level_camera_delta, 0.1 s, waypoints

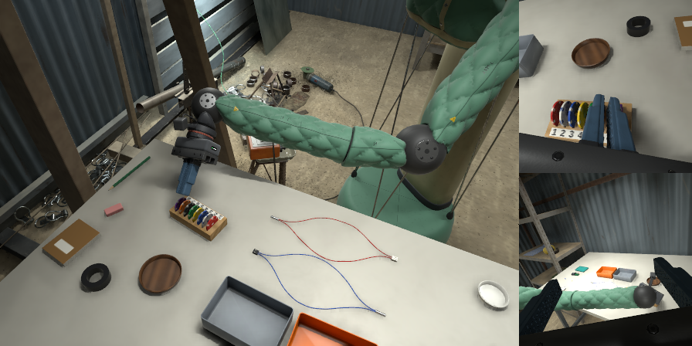R -61 236 1035, 13 7 -99, -99 1 -13, 110. L -168 652 589, -27 57 -77, -77 36 53, 5. Camera 735, 1 71 70, 100 -1 0

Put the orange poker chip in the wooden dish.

R500500500500500500500 L501504498503500504503
